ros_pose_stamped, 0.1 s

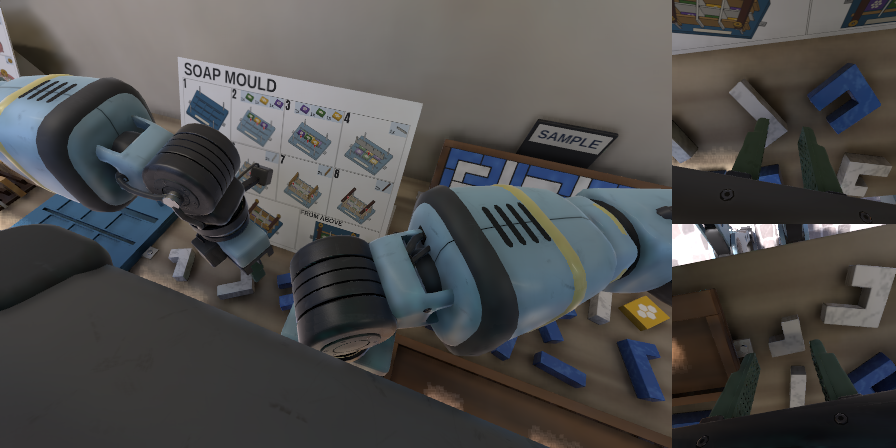R 249 52 921, 0 0 -100, -6 100 0, 51. L 321 235 928, 1 -1 -100, -33 -94 1, 30. Base. Head 21 53. Camera 173 27 1326, 56 21 -80, 36 -93 0
right_pose: {position: {x: 0.2493, y: 0.0523, z: 0.9206}, orientation: {x: -0.029, y: 1.000, z: -0.001, w: 0.001}}
right_gripper: {position: 0.0505}
left_pose: {position: {x: 0.3211, y: 0.2348, z: 0.9279}, orientation: {x: 0.986, y: -0.169, z: 0.005, w: 0.004}}
left_gripper: {position: 0.0305}
base: {forward: 0.0000, left: 0.0000, turn_left: 0.000}
head: {pan: 0.366, tilt: 0.926}

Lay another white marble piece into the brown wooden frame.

right_pose: {position: {x: 0.2494, y: 0.0568, z: 0.9202}, orientation: {x: -0.029, y: 1.000, z: 0.000, w: 0.005}}
left_pose: {position: {x: 0.3212, y: 0.2345, z: 0.9283}, orientation: {x: 0.986, y: -0.169, z: 0.006, w: 0.004}}
base: {forward: 0.0000, left: -0.0002, turn_left: 0.000}
